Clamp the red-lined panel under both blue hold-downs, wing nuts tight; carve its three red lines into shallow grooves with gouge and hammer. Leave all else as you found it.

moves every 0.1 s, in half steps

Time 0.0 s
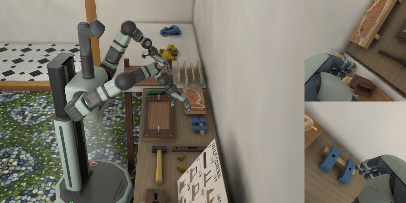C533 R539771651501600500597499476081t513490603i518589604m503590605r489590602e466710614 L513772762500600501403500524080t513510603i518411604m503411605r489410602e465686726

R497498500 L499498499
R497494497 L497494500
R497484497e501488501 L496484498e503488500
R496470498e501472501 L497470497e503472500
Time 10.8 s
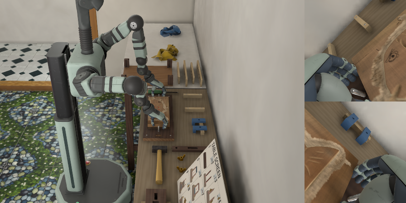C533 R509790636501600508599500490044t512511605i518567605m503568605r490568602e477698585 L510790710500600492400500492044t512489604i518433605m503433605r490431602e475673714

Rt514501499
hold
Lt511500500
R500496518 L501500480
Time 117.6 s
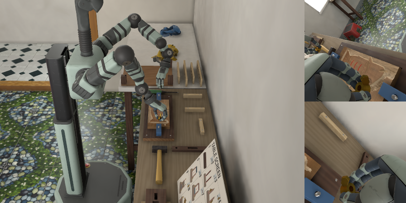C533 R510771629500600499598500482013t512525605i518551605m503550605r489545602e468668597 L511771711500600500535500594013t512475605i517450605m504450605r489456602e471688763

B500523501
B500512500
hold
hold
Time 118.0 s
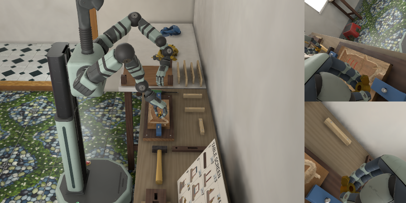C533 R511771632500600500598500482013t512525605i518551605m503550605r489545602e468668603 L511771715500600500535500594013t512475605i517450605m504450605r489456602e471688770

hold
Li500509497r501503499
hold
hold
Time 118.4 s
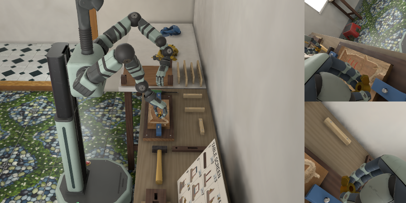C533 R511771633500600500598500482013t512525605i518551605m503550605r489545602e468668603 L511771715500600500535500594013t512475605i518450605m504450605r490456602e471688770

hold
hold
R493512493 L493512495
R488526489 L489528494
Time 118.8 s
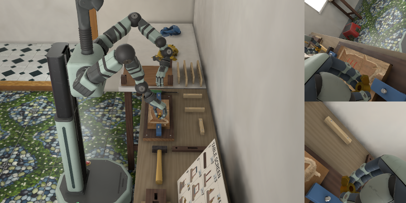C533 R510773632500600500598500482013t512525605i518551605m503550605r489545602e468668603 L510773714500600500535500594013t512475605i518450605m504450605r490456602e471688770

R488538489 L489542494
R491544492501502499500 L492550494
R496542496 L495544497
R497532497 L497532500
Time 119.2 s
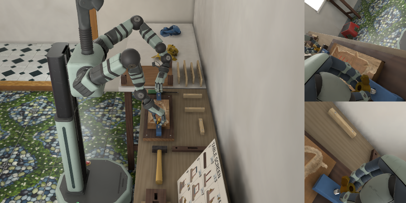C533 R509782630500600500598500481013t512525605i518551605m503550605r489545602e474674604 L510783714500600500535500594013t512475605i518450605m504450605r490456602e474693769

R497514500 L499516499
R497502500
hold
Rt501515495i499491497
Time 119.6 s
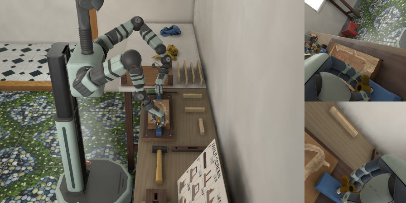C533 R509783630500600500598500481013t512525605i518551605m503550605r489545602e475676605 L509784714500600500535500594013t512475605i518450605m504450605r490456602e475694769

hold
R499500501 L497502497499500499500
R499504501 L498508494
R499506501 L497510497497502500500
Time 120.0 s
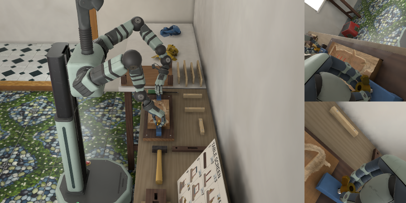C533 R509784631500600500598500481013t512526605i517552605m503550605r489545602e476676605 L509786713501600499535500594013t512475605i518450605m504450605r490456602e475695769

R497508500 L499510499
R497510500 L499510499500500500500
R497510500 L497510497
R499508499 L496508498
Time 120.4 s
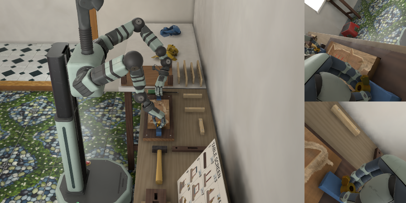C533 R509786631500600500598500481013t512526605i517552605m503551605r489545602e477678606 L510788713500600499536501593013t512476605i518450605m504451605r490456602e476696768

R499506499 L499506499
R497506500
hold
L497504500
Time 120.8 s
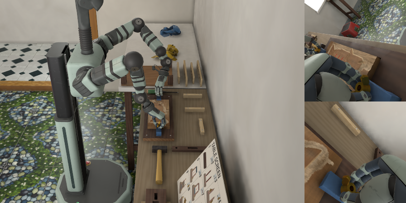C533 R509787631501600500598499481013t512526604i517552605m503551605r489545602e478679606 L510788713501600499536501593013t512476605i518450605m504451605r490457602e476696768

R497502500500506503500 L497504500500506500500
R496504498500542503500 L497504500501542499500
R496502498500574500500 L497504500501574499500
R497502500500558500500 L499502499500558500500
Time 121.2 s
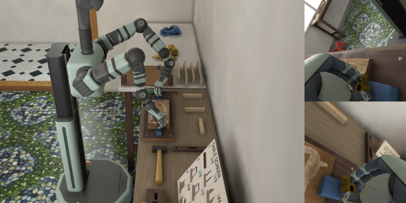C533 R509787631500600500586500450013t512526604i517552605m503551605r489546602e479679617 L510788713501600499565501576013t513476605i518450605m504451605r490457602e480694759

hold
R494502500500504500500 L497502497
hold
hold
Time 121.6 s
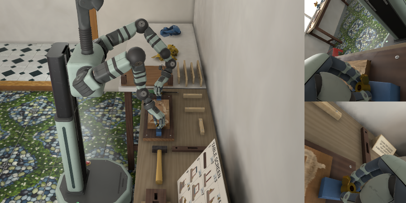C533 R509787631500600500584500446013t512526604i517552605m503551605r489546602e480680620 L510788713501600499568501574013t513476605i518450605m504451605r490457602e482693756

R499498499500500500500 L499498499
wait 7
Rt502513496i500491497m500494497 Lt498485496r500501499
Rt501506499i500496499m500497499r500499500 Lt499493499i500504499m500502499
Rt499500500i499500500m500501500r500501500 Lt500501500i500499500m500499500r500500501
Rt500499500i500501500 Lr500499500
Ri500501500m500501500r500501500 Lm500499500
Rt500500499i500501500m500501500r500501500 Lt500500499i500499500m500499500r500498500
Rt500499500i500502500m500502500r500502500 Lt500501500i500499500m500498500r500498500
Rt500495500i500505500m500506500r500506500 Lt499505500i500494500m500494500r500494500
Rt500495500i500505500m500506500r500508500 Lt499506500i500492500m500492500r500493499
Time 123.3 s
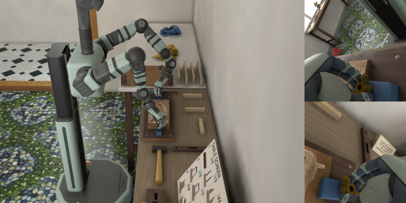C533 R509787631500600500584500446020t512522605i517556606m503555605r489549602e480679620 L510788713501600499568501574020t513479605i518446606m504447605r490454602e482693756

Rr500508500 L497498500t499503500i499494500r500490500
Rt501499500r500507500 Lt500499500r500491500
Lt500498500r500492501
hold
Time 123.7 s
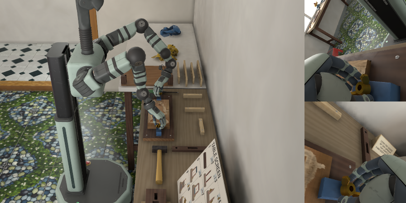C533 R509787631500600500584500446027t512519604i517559606m503559605r489559602e480679620 L510788713501600499568501574028t513481605i517440606m504441605r490442602e481693756

R497488500 L497490500
R497472500 L496474498
R496464496500492500500 L496464501500494500500
R495466494500480500500 L494466505500482500500
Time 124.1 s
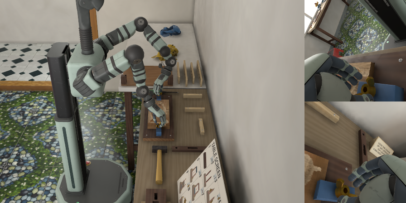C533 R509782631500600500585500448027t513519605i517559606m503559605r489559602e477675618 L509783713501600499566501575027t513481605i517440606m504441605r490440602e480690757

R494476490500468500500 L495474510500468500500
R492488485500456500500 L494486514501458501500
R493494483501448501500 L492494515501450501500
R493496483503444500500 L492496515500446500500
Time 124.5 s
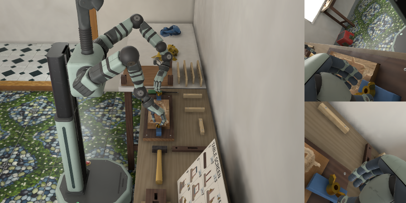C533 R508779628500600500597500476027t513519605i517559606m503559605r489559602e472672603 L508780716500600499541500591027t513481605i517440606m504441605r490440602e473690768

R491496481501440499500 L492496515500442500500
R488494481500440500500e443538366 L491494516500442500500e453520558
R490494482500440500500 L491494516500442500500e452520554
R491494481500438500500 L490496519501442501500e453518547
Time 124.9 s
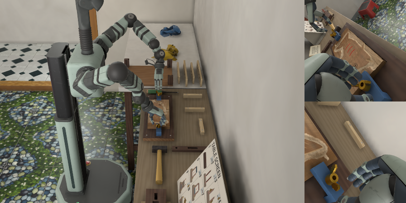C533 R506778624499600501598500520027t513519605i517559606m503559605r489559602e460679575 L507779720501600500499500600027t513481605i517440606m504441605r490440602e462694782

R493496483500440500500 L493496519501442501500
R492496485499446499500 L492496518500444500500
R494496487499454499500 L492496518500446500500
R495496488500460500500 L492496518500448500500
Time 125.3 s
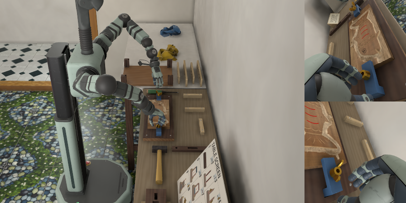C533 R505777621500600500582500557027t513519605i517559606m503559605r489559602e450686563 L505779724500600500457500590027t513481605i517440606m504441605r490440602e452697790

R495498491500470500500 L494498514500456500500
R495498494500480500500 L495498510500464500500
R496498496500490500500 L497498508500474500500
L495498507500482500500
